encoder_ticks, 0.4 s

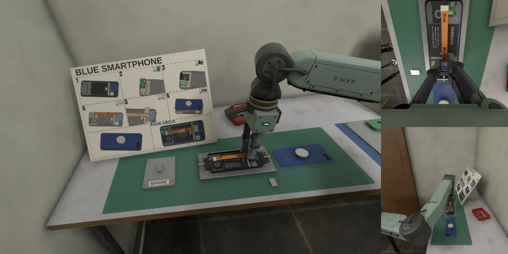R joints 25 100 -76 102 -74 96 -16, 653 246 44, -2 11 -99, 99 10 -1, 13. Torso joints 537. Camera 249 354 443, 79 10 -60, 5 -99 -11
2335,3188,1188,3209,1201,3139,1864,13,537

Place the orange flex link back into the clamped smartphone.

2331,3186,1182,3195,1192,3136,1851,10,537
